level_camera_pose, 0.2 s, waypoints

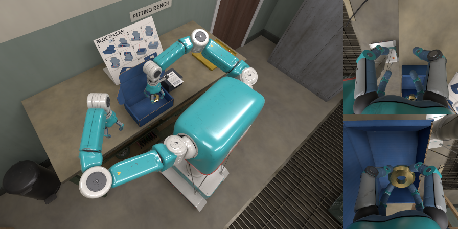R -71 866 642, 0 100 -1, -12 -1 -99, 50, tips 0 -30 123, 33 0 123, 0 33 123, -31 0 123. L -260 801 405, -1 100 0, -99 -1 11, 68, tips 0 41 123, 40 0 123, 0 -40 123, -40 0 123. Base. Camera 1820, 3 85 52, 100 -3 0
R482717410500600499488499401050t500500500i500500500m500500500r500500500 L435700351499600500401499511068t500500500i500500500m500500500r500500500 B500500500

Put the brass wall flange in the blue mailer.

R477724408499600499488499401035t500519493i476502491m498473490r526502489 L435700351499600500401499511069i501500500m500499500r499500500
